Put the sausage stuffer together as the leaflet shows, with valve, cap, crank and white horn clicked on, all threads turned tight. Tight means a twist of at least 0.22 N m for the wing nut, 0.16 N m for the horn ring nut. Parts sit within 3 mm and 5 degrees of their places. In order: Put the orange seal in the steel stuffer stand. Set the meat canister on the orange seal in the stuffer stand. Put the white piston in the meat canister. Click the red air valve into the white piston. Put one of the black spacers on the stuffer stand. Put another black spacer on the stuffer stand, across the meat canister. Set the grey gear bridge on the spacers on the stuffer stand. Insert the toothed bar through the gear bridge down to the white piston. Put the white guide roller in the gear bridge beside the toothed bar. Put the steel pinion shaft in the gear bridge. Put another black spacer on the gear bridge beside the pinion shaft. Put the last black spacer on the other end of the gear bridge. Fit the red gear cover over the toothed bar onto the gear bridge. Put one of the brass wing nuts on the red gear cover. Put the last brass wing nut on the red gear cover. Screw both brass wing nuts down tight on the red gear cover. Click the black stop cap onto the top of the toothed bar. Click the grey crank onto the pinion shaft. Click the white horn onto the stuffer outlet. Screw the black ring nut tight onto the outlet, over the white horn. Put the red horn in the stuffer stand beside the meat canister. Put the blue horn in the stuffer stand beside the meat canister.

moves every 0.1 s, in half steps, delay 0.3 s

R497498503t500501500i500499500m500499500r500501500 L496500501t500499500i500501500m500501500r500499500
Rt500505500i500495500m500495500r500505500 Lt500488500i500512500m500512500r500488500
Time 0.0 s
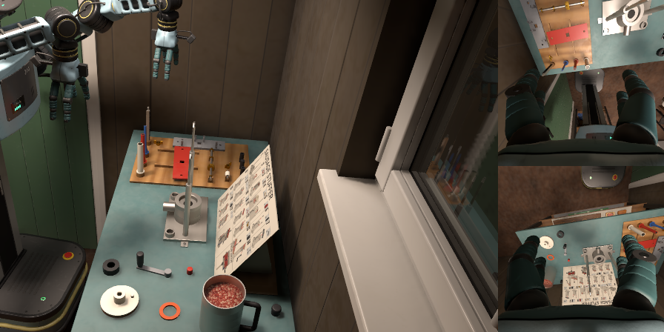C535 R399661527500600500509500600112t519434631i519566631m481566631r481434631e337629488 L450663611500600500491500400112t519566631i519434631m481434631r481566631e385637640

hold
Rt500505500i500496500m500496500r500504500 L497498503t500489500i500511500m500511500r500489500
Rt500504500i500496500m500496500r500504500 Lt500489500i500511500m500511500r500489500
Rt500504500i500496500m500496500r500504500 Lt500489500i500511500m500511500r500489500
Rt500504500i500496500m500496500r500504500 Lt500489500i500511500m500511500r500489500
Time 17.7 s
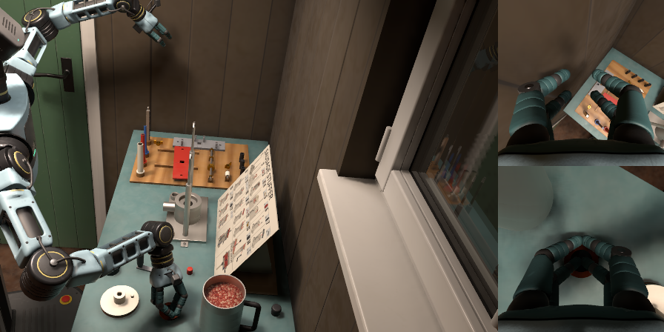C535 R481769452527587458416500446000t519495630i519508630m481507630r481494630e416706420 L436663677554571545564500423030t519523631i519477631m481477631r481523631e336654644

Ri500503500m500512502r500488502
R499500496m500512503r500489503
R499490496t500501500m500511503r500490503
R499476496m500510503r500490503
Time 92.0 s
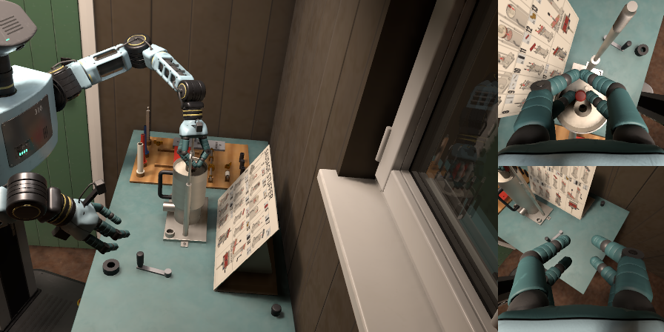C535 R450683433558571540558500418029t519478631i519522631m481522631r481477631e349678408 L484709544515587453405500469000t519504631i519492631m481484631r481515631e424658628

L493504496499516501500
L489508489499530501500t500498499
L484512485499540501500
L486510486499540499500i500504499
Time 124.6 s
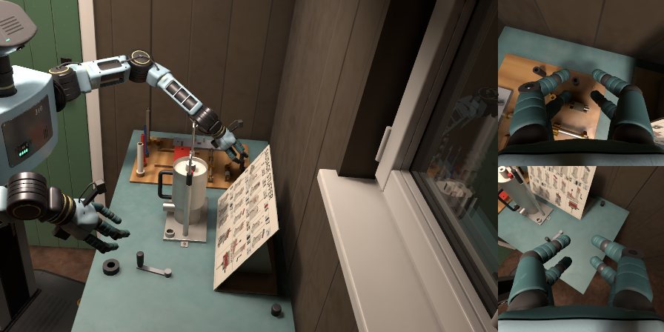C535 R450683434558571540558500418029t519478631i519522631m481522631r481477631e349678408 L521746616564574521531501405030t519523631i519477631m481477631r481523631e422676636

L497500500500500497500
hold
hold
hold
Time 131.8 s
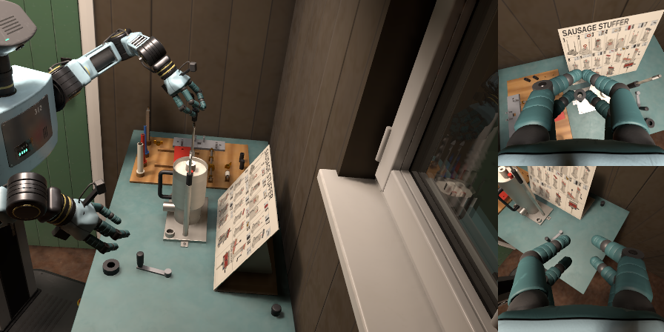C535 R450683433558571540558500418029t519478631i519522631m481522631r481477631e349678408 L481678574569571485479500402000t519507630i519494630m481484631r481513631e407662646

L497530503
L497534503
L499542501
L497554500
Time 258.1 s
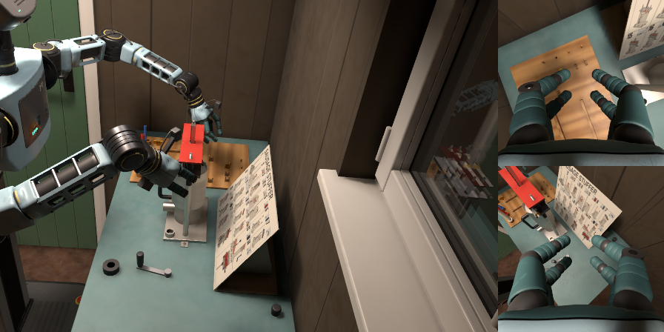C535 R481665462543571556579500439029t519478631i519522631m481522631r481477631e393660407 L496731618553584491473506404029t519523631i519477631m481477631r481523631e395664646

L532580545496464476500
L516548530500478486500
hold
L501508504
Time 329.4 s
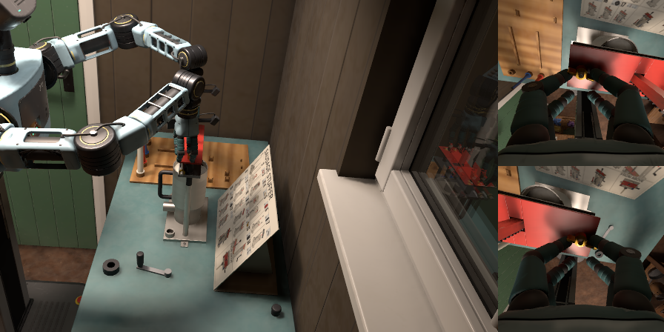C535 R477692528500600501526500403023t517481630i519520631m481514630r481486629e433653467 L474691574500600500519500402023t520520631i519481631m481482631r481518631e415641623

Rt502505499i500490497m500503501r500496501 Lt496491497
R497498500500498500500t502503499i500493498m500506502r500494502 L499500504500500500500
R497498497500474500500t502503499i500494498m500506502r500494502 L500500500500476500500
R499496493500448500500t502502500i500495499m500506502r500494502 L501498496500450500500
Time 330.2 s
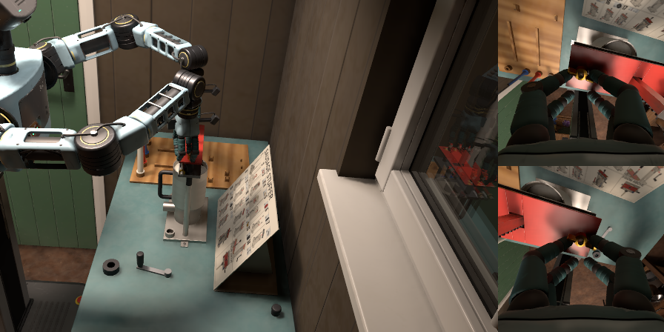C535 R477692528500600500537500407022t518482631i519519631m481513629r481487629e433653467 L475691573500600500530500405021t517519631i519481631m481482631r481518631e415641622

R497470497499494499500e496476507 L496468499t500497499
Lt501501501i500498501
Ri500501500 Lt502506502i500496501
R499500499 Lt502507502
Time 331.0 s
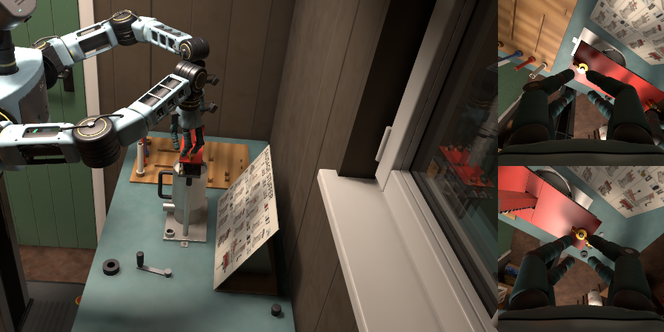C535 R477685527500600500559500419021t519482631i519518631m481518631r481482631e432649468 L475685573499600500552500414017t517516630i519483631m481482631r481518631e415637620

R496498496
hold
hold
hold
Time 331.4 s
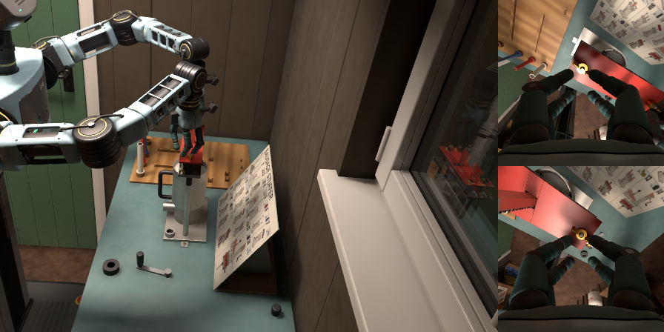C535 R477685527500600500558500419021t519482631i519518631m481519631r481482631e432649468 L475685573500600500552500414020t519518631i519482631m481482631r481518631e415637620

hold
R497486483503504497500t500488500i500512500m500511500r500488500 L494480509500508497500
R495478465506506491500 L490464524500516494500
R491484432508512486500m500510500 L486460551500530489500
R485502407510516482500t500497500 L482470578500544483500
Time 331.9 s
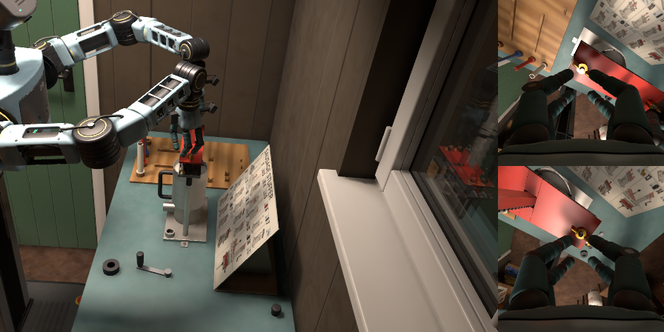C535 R477685527500600500558500419021t519482631i519518631m481519631r481482631e432649467 L475685573499600500552500414020t519518631i519482631m481482631r481518631e415637620

R482522381511522477500 L476484608501558476500
R480534366512524476500 L470492630503566469500
R480544357512526476500 L466494640505570466500
R480548355511526477500 L466492640507570465500
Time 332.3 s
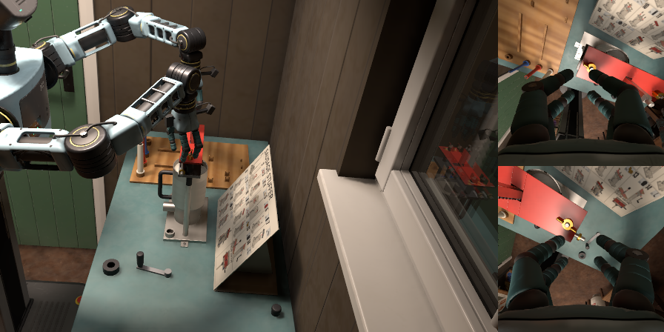C535 R477683518507600504554499416044t519470631i519529631m481529631r481471631e431649455 L474680580505600499539497408020t519518631i519482631m481482631r481518631e410636627

R483548355511524480500 L472492621508560469500
R486546360510522482500 L480492595507546473500
R492538380507516487500 L489494557505528483500
R496530407
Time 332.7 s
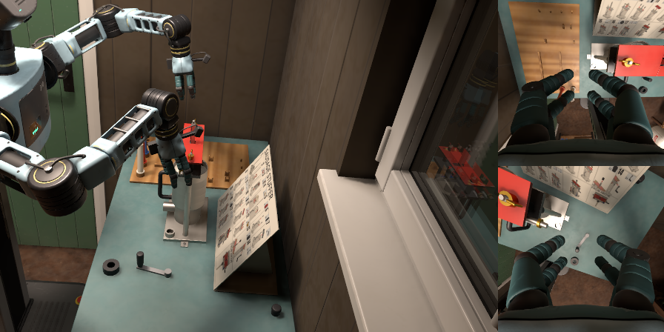C535 R475689496523597509541499409044t519470631i519530631m481530631r481470631e420655430 L469678602523597495500495400020t519518631i519482631m481482631r481518631e394642645

R498518442501506499500
R500508472
hold
hold
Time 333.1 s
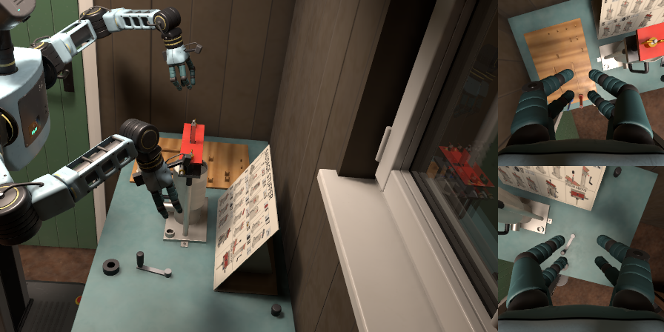C535 R473696475532594511532500405044t519470631i519530631m481530631r481470631e405660414 L467677614533594492479500402020t519518631i519482631m481482631r481518631e383648651

hold
hold
hold
hold
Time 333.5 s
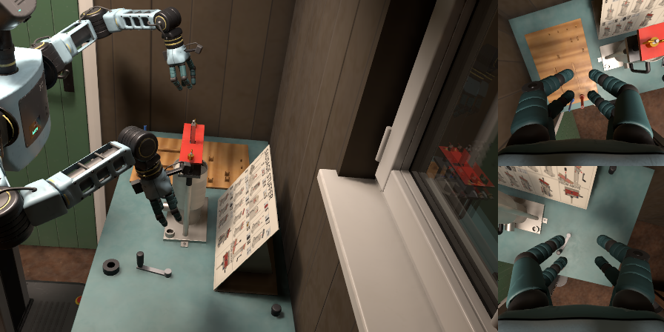C535 R474697472532594511530500405044t519470631i519530631m481530631r481470631e403660413 L467677614533594493479500402020t519518631i519482631m481482631r481518631e383648651

R500500500
hold
hold
hold
B500499501
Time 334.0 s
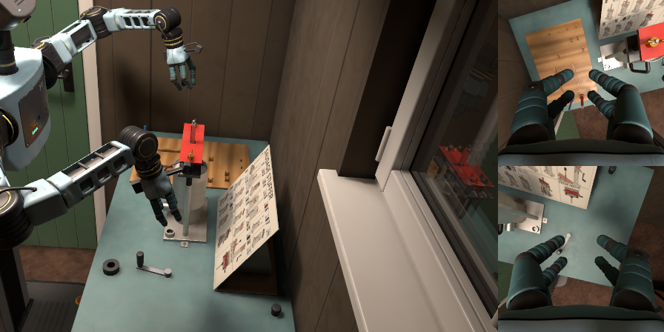C535 R474697472532594510530500405044t519470631i519530631m481530631r481470631e403660413 L467677614533594493479500402020t519518631i519482631m481482631r481518631e383648651

B498494510
B495484526
B491472543
B489464556
B488460563
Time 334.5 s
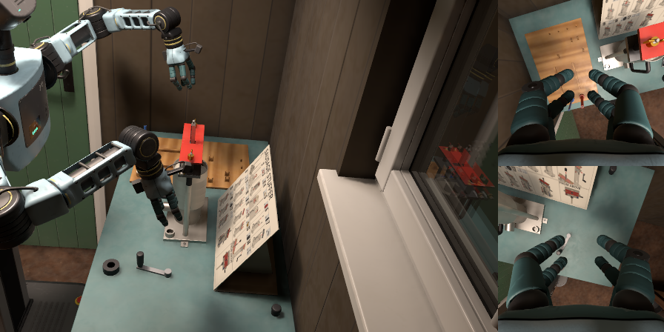C535 R474697473532594511531500405044t519470631i519530631m481530631r481470631e404660412 L466678615533594493480500402020t519518631i519482631m481482631r481518631e381648651

R499500496 B489460563
B490464556
B492472544
B495483527
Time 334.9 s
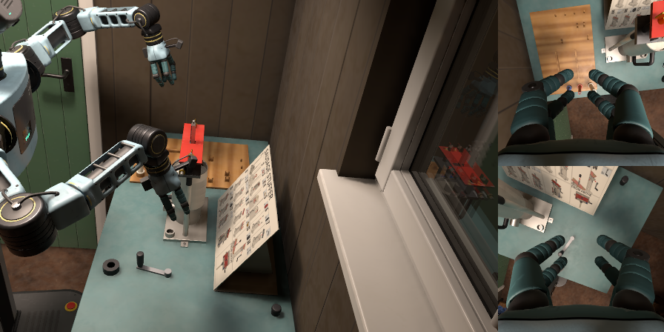C535 R478697478530594516545500411044t519470631i519530631m481530631r481470631e417660408 L448677618534594498495500400020t519518631i519482631m481482631r481518631e359647641

hold
hold
hold
hold
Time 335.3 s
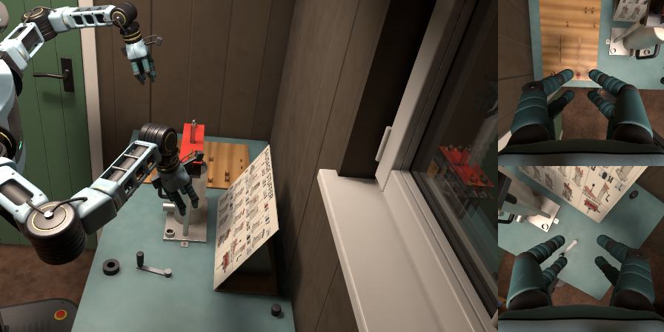C535 R481698484527594520557501418044t519470631i519530631m481530631r481470631e430660407 L433677618534594503508500400020t519518631i519482631m481482631r481518631e342648629

hold
hold
hold
hold
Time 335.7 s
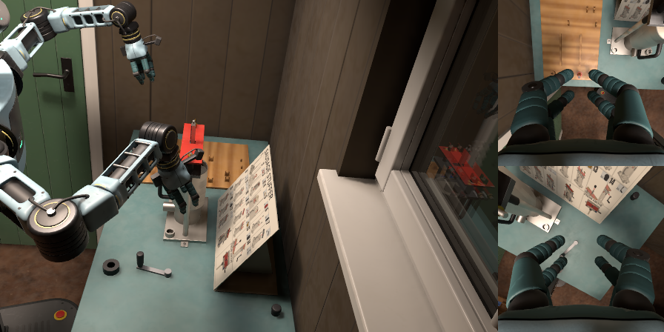C535 R481697485528594519557500418044t519470631i519530631m481530631r481470631e430660407 L433678619534594503508500400020t519518631i519482631m481482631r481518631e341648629

hold
R497502500 L497502500
R497510497e501512501 L497510497e503512500
R497526497e501528501 L497526497e503528500
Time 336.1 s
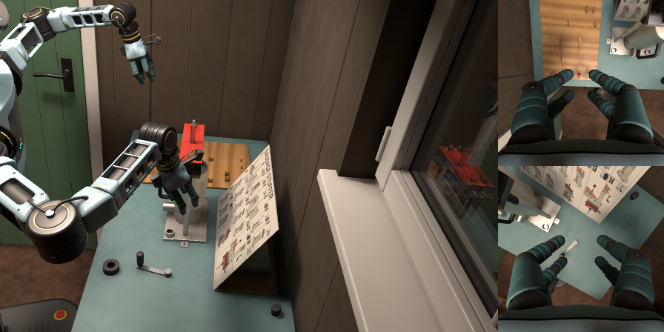C535 R481697484528594519557500418044t519470631i519530631m481530631r481470631e430660407 L433677619534594503508500400020t519518631i519482631m481482631r481518631e341648629

R499544499e501544501 L499544499e503542500
R500560500e501552501 L499560499e500552500
R500562500e501556501 L497562500e500556500
R499560499e501558501 L497560500e500558500
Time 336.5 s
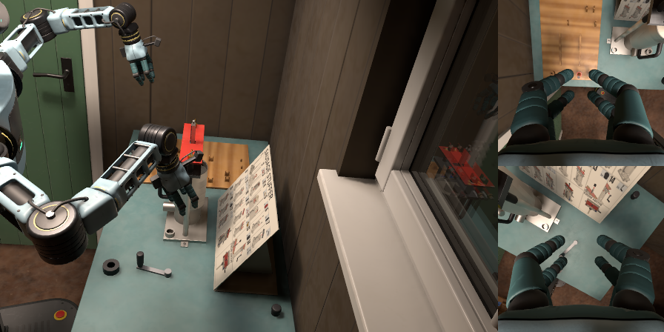C535 R481699484528594519557500418044t519470631i519530631m481530631r481470631e430662407 L433679619534594503508500400020t519518631i519482631m481482631r481518631e341649629

R497556497e501558501 L497556500e503558500
R496554499e501558501 L499554499e503556500
R497554500e501556501 L499554499e503554500
R499552499e503554503 L499552499e503552500
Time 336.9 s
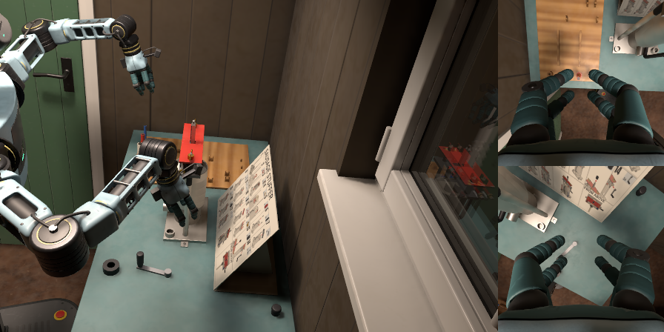C535 R481709484528594519557500418044t519470631i519530631m481530631r481470631e430671407 L433689619534594503508500400020t519518631i519482631m481482631r481518631e341658629

R499548499e503550503 L499548499e503550500
R499536499e503546503 L497536497e504546499
Re503532503 L497520497e504530499
hold
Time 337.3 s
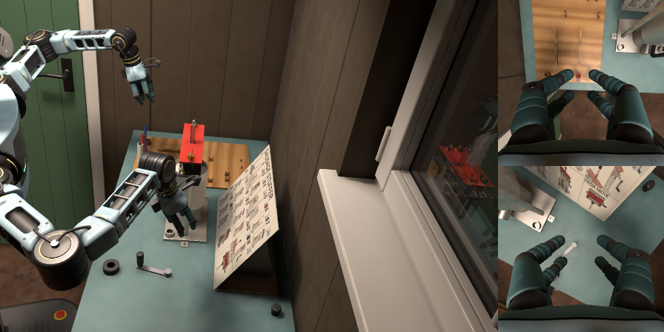C535 R481719484528594519557500418044t519470631i519530631m481530631r481470631e430680407 L433699619534594503508500400020t519518631i519482631m481482631r481518631e341667629

hold
hold
R500490492512504520500
R500478483523510542500
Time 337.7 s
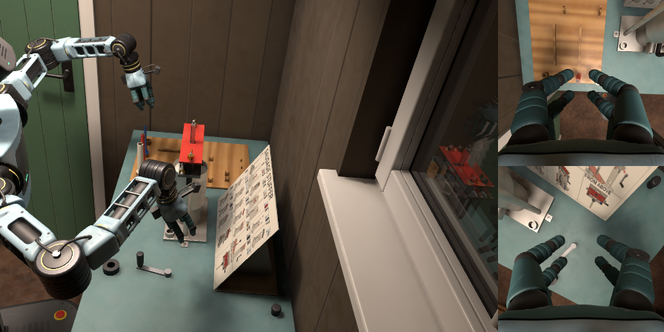C535 R481723484528594519557500418044t519470631i519530631m481530631r481470631e430686407 L433703619534594503508500400020t519518631i519482631m481482631r481518631e341673629

R501468476535516562500
R500464475539520572500 L499500499
R500464475542524577500
R501468476542526577500
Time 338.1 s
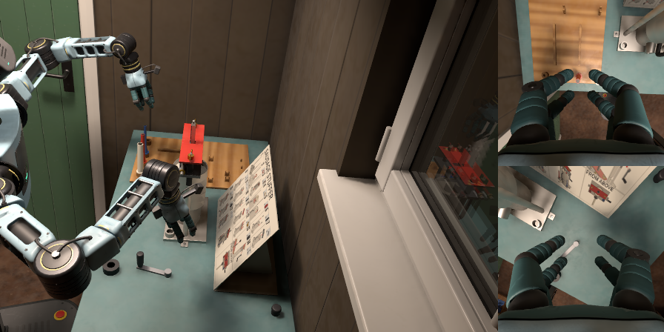C535 R481722483519595523554509417044t519470631i519530631m481530631r481470631e430686407 L433703619534594503508500400020t519518631i519482631m481482631r481518631e341673629

R503472477540526579500
R503476477540526579500
R505480477539526580500
R505486477536528580500
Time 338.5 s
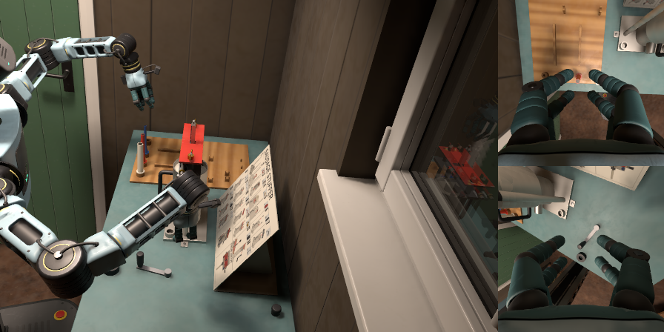C535 R480716480484588545531547418044t519470631i519530631m481530631r481470631e432687409 L433703619534594503508500400020t519518631i519482631m481482631r481518631e341673629

R508488477535528582500
R508492477535528582500
R510496479535526582500
R511498480535524582500
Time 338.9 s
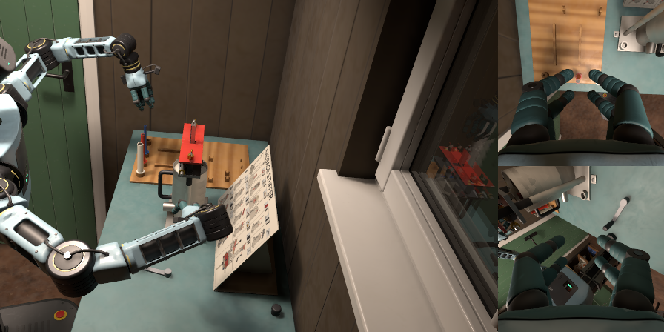C535 R481712477457561566491570429044t519470631i519530631m481530631r481470631e434691412 L433703618534594503508500400020t519518631i519482631m481482631r481518631e341673629

R511500480533524583500
R513504481532522585500
R514506480532522585500
R515508481533520586500
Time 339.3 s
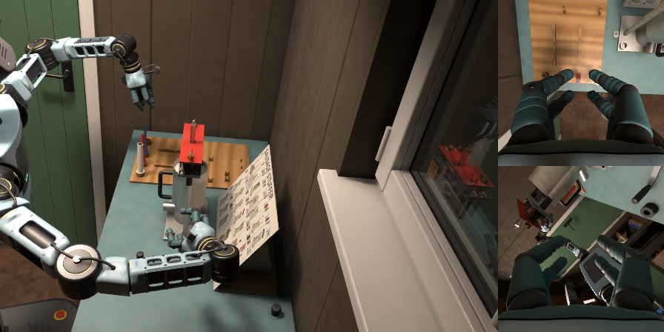C535 R483710473448523582448568448044t519470631i519530631m481530631r481470631e435697416 L433703618534594503508500400020t519518631i519482631m481482631r481518631e341673629

R517512483535518585500
R518512484535516585500e472542483
R521514484536514586500
R521516484536512586500
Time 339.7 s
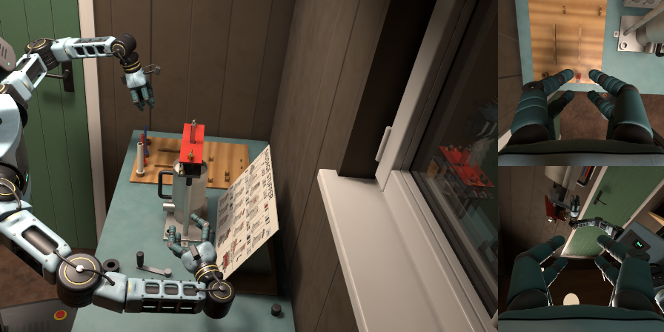C535 R486709470458484589415541468044t519470631i519530631m481530631r481470631e433705416 L433703618534594503508500400020t519518631i519482631m481482631r481518631e341673629

R524520484539512586500
R525522486539510586500
R528524486540508584500
R530524487542506583500
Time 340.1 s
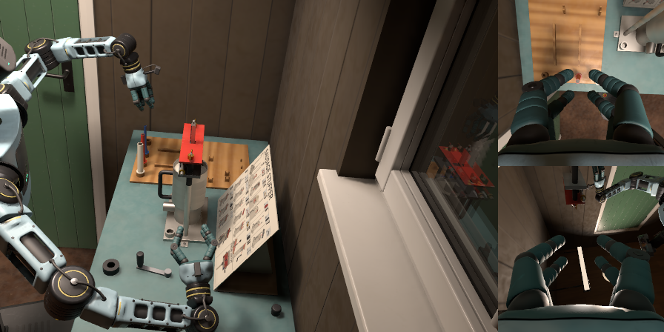C535 R490711467482451585402501480044t519470631i519530631m481530631r481470631e428712412 L433703618534594503508500400020t519518631i519482631m481482631r481518631e341673629

R532526487543506582500
R534528488546506582500
R537530488547506580500e476506482
R538534490549504579500
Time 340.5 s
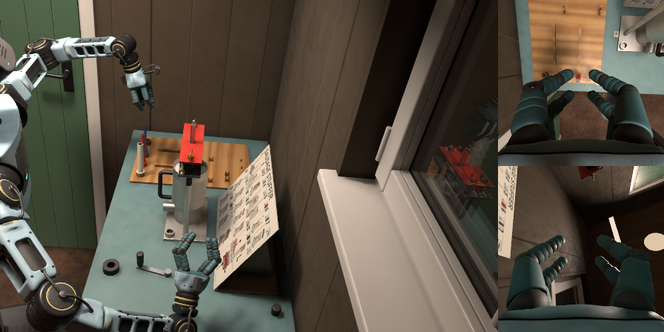C535 R496714465516432572411458480044t519470631i519530631m481530631r481470631e421716408 L433703618534594503508500400020t519518631i519482631m481482631r481518631e341673629

R541536490552504576500
R544538490555502576500
R548540491556502574500
R549542492557502573500
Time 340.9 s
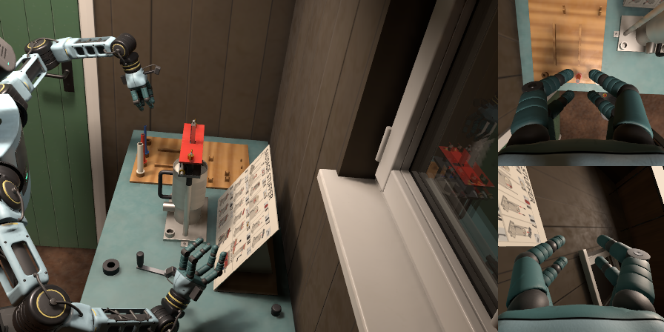C535 R504719462550431552437430467044t519470631i519530631m481530631r481470631e417718404 L433703618534594503508500400020t519518631i519482631m481482631r481518631e341673629

R552544495560504573500
R555548495562504572500e504510510
R559552497564506569500e511512517
R564554498564506566500
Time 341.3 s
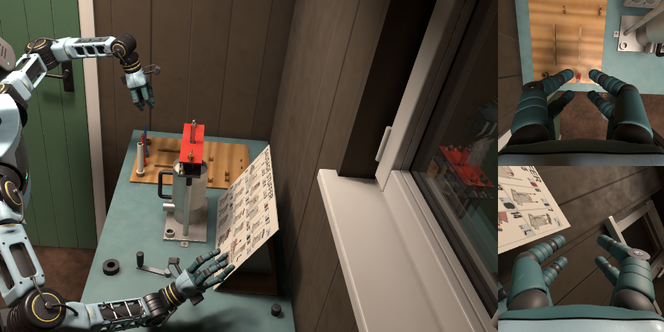C535 R513726460578446532469423444044t519470631i519530631m481530631r481470631e414719404 L433703618534594503508500400020t519518631i519482631m481482631r481518631e341673629

R568560499566506564500
R572564501566508564500
R576572505569508564500
R576576511569510562500
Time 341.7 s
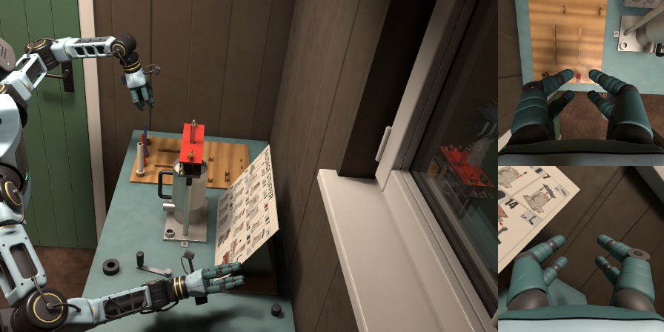C535 R523736458595473514495441419044t519470631i519530631m481530631r481470631e416722406 L433703618534594503508500400020t519518631i519482631m481482631r481518631e341673629

R571572513560510553500
R560560516547508543500
R538538512530506527500
R518516507514502514500
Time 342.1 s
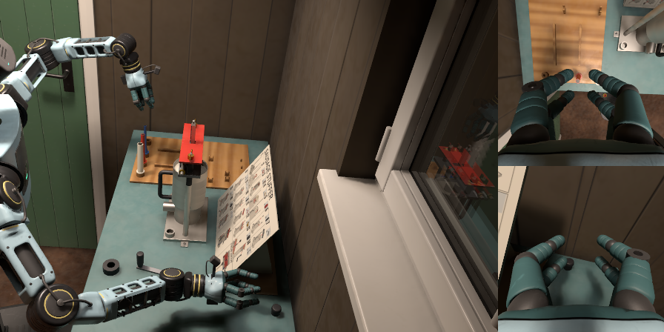C535 R536749459600505505507477403044t519470631i519530631m481530631r481470631e420725414 L433703618534594503508500400020t519518631i519482631m481482631r481518631e341673629

hold
hold
hold
hold
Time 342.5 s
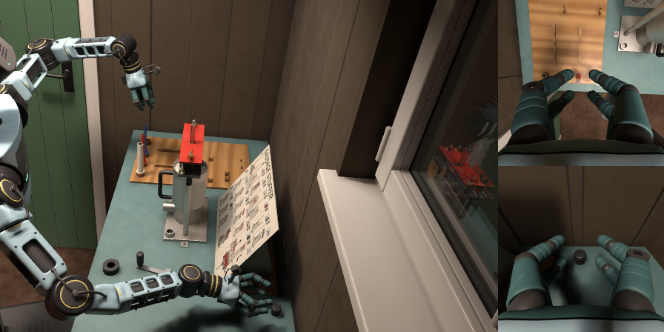C535 R544758461597523505505499400044t519470631i519530631m481530631r481470631e425726422 L433703619534594503508500400020t519518631i519482631m481482631r481518631e341674629

hold
hold
R499496499
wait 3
R516510501
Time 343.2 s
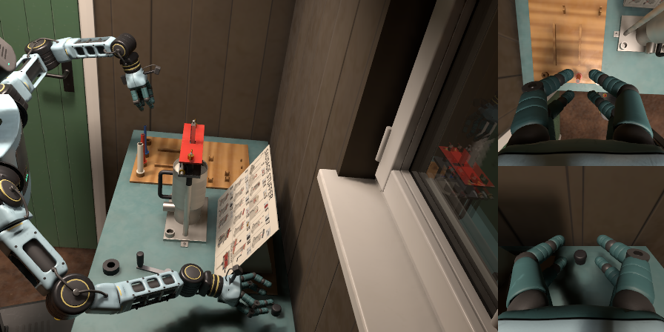C535 R544758461597524505505500400044t519470631i519530631m481530631r481470631e426726422 L433703619534594503508500400020t519518631i519482631m481482631r481518631e341674629

R533524504501502499500
R540532505
R537532505
R531528503
R524524501
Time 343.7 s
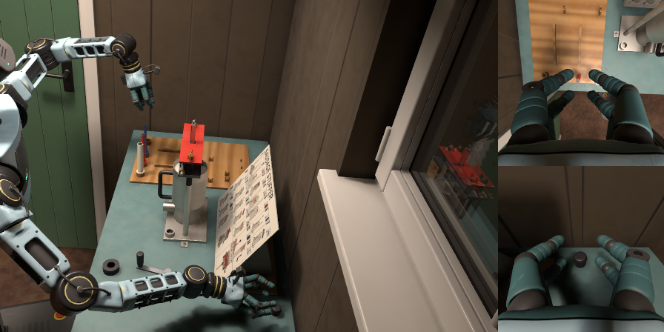C535 R548760461597524505505500400044t519470631i519530631m481530631r481470631e427726425 L433703618534594503508500400020t519518631i519482631m481482631r481518631e341674629

R516518501500500503500
hold
R500502500
hold
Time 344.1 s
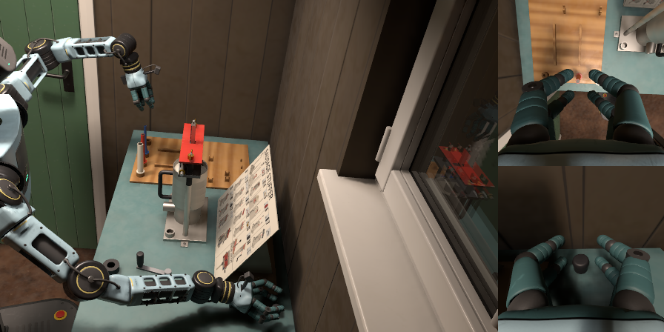C535 R553764462597523505505500400044t519470631i519530631m481530631r481470631e430727435 L433703619534594503508500400020t519518631i519482631m481482631r481518631e341674629

hold
hold
Rt500505500i500495500m500495500r500505500
hold
R496496499t500505500i500495500m500495500
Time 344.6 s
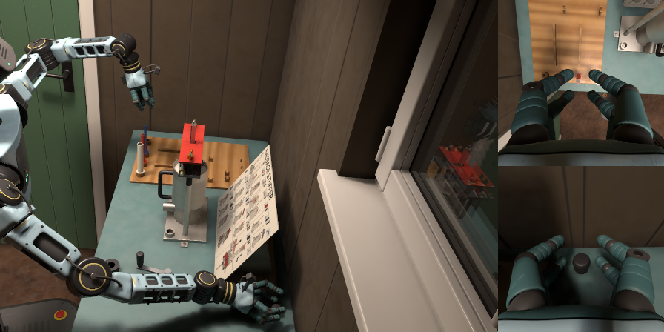C535 R554765462597525504505500400044t519470631i519530631m481530631r481470631e431727438 L433703619534594503508500400020t519518631i519482631m481482631r481518631e341674629

Rt500505500i500495500m500494500r500505500
Rt500505500i500495500m500494500r500505500
Rt500505500i500495500m500494500
Rt500505500i500495500m500494500r500505500
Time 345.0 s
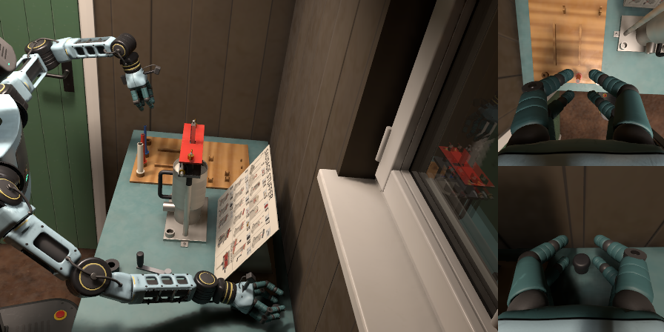C535 R554765462597525504505500400035t519475631i519526631m481526631r481474631e431727437 L433703619534594503508500400020t519518631i519482631m481482631r481518631e341674629

Rt500505500i500495500m500499500r500500501
Rt500505500i500495500r500499500
Rt500505500i500495500
Rt500505500i500495500r500500499
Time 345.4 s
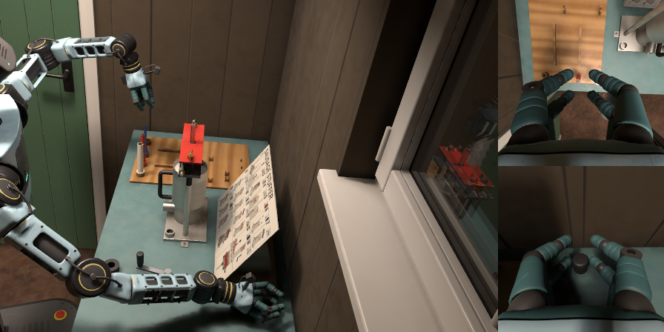C535 R554765462597525504505500400023t519481631i519520631m481521632r481478631e431727437 L433703619534594503508500400020t519518631i519482631m481482631r481518631e341674629

Rt500505500i500495500
Rt500505500i500495500
Rt500505500i500495500
Rt500505500i500495500
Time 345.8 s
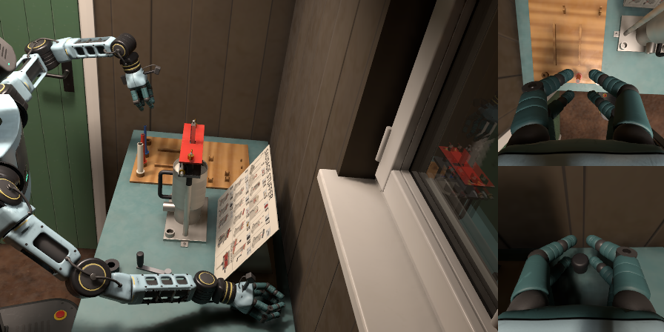C535 R554765462597525504505500400011t519488631i519514631m481521632r481476631e431727437 L433703619534594503508500400020t519518631i519482631m481482631r481518631e341674629

Rt500505500i500495500
Rt500503500i500495500
Rt500502498i500496498m500494498r500504499
Rt500503498i500496497m500493498r500505499
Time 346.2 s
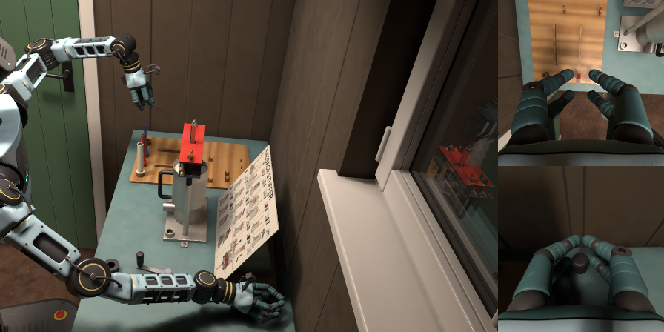C535 R554765462597525504505500400000t519494631i519509631m481521632r481476631e431727437 L433703619534594503508500400020t519518631i519482631m481482631r481518631e341674629

hold
Ri500495498m500494499r500506499
Rt500503499
hold
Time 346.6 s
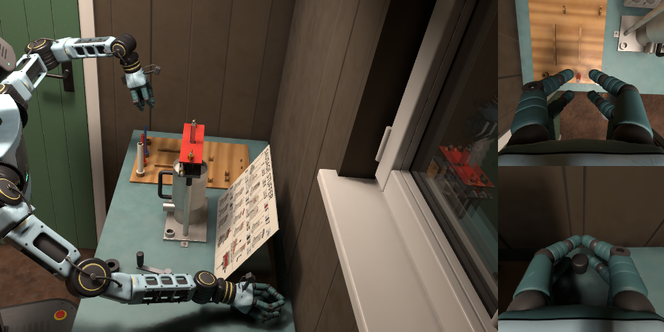C535 R554765462597525504505500400000t519495631i519508631m481519631r481477631e431727437 L433703619534594503508500400020t519518631i519482631m481482631r481518631e341674629

Rm500494498
Rr500505499
hold
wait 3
Ri500496498
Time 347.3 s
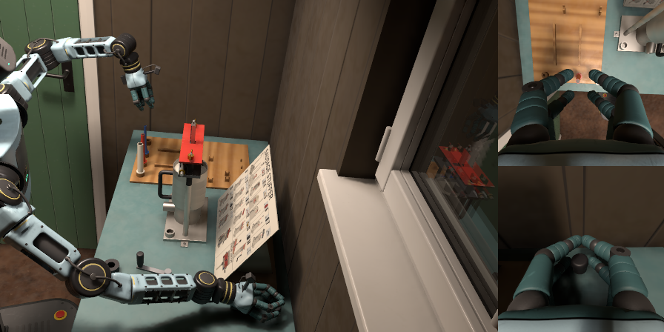C535 R554765462597525504505500400000t519495631i519507631m481519631r481477631e431727437 L433703619534594503508500400020t519518631i519482631m481482631r481518631e341674629

hold
hold
hold
Rt500502499
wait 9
Ri500497499
hold
Rt500502499
hold
hold
Ri500497498
hold
R497492500
R499484499
R499470499
R499454499
R497454500
Ri500496499
